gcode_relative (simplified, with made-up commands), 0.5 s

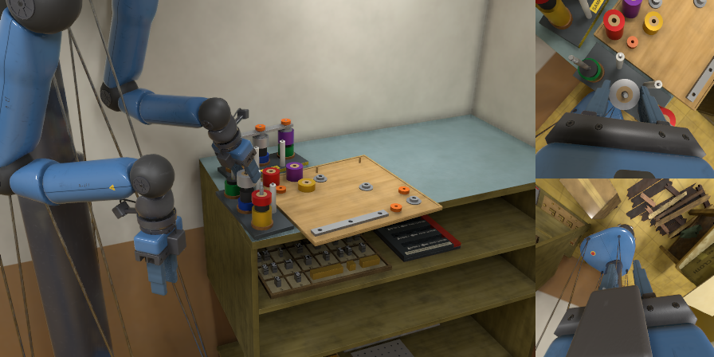R 239 -239 124, 0 0 -100, -15 -99 0, 30. L 283 243 118, 21 43 -88, 90 -44 0, 49. Base. Camera 623 -1094 808, -19 87 -46, 98 20 -1

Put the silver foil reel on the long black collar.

T2 G91 G1 X-0.6 Y-0.1 Z-14.6 A0.1 B0.1 C0.0 S63.3
